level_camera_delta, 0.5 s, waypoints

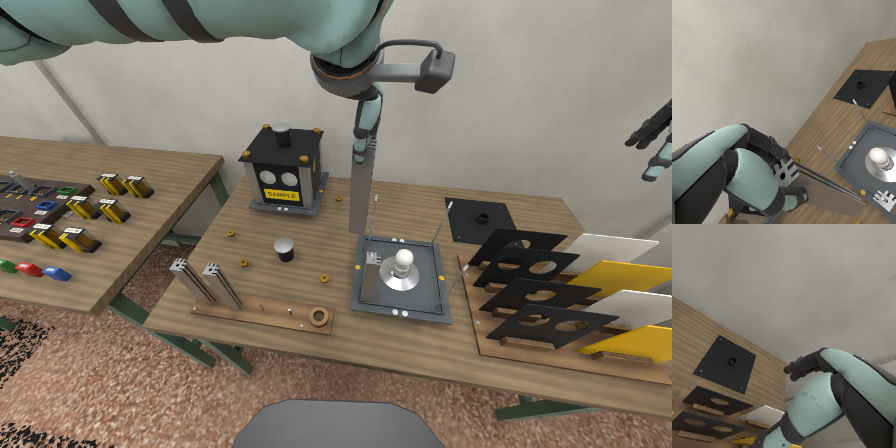R 434 187 300, 0 100 -1, 53 0 85, 81, tips 13 -10 103, 18 89 104, 3 90 105. L 38 178 305, 0 100 0, -29 0 -96, 24, tips 13 -21 105, 18 -57 106, 4 -58 105. Base. Head 2 42. Camera 1394, 0 74 67, 100 0 0

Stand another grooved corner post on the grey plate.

R502500497500500500500 L502498497500500500485t501480494i499513496m500505498 B508452428 E500500
